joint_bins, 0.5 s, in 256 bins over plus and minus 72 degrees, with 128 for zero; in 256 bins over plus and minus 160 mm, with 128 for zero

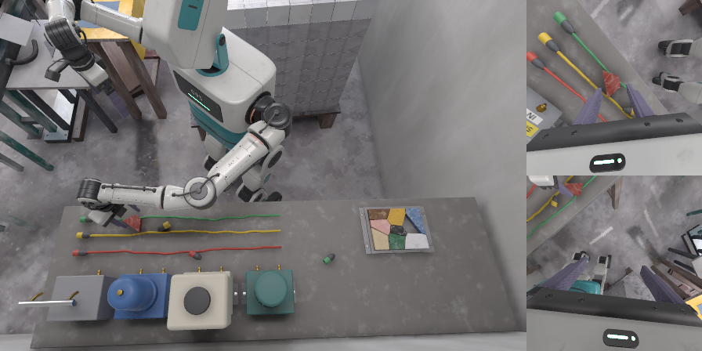R joints 125 53 -85 115 -55 109 -111, 330 -221 325, 0 0 -100, 0 -100 0, 128. L joints 83 0 -81 53 79 -94 -28, 554 -1 75, -1 1 -100, -99 -17 1, 58. Torso joints 381. Camera 468 536 1120, -31 -25 -92, -66 75 2

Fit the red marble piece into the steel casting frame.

128 128 128 128 128 128 128 255 125 126 127 124 126 131 126 115 128
